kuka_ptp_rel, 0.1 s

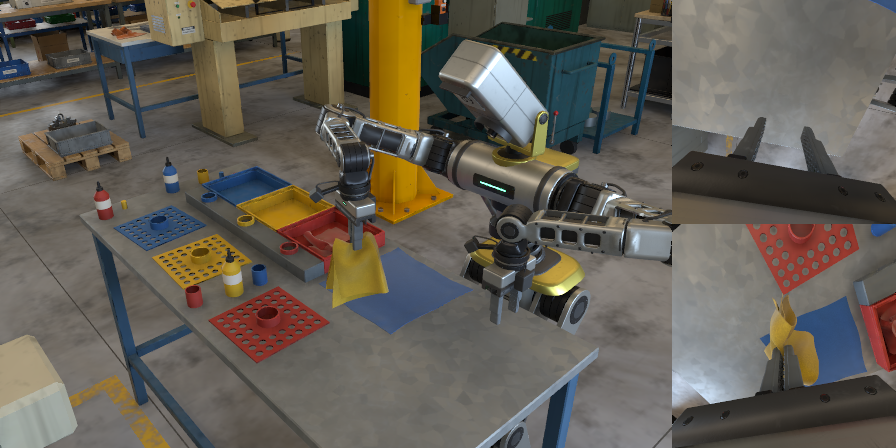R joints 116 33 -99 96 -68 93 -102, 438 -123 211, 0 0 -100, -27 -96 -1, 4. L joints 119 58 -110 133 -75 84 -19, 314 199 133, 0 0 -100, -100 1 0, 50. Torso joints 375. Base. Camera 1218 782 904, -55 -69 -47, -77 64 -4

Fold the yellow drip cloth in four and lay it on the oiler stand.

R: PTP_REL {A1 0.89, A2 3.36, A3 -0.29, A4 2.92, A5 -0.05, A6 0.74, A7 2.86}
R: GRIP(5.7)
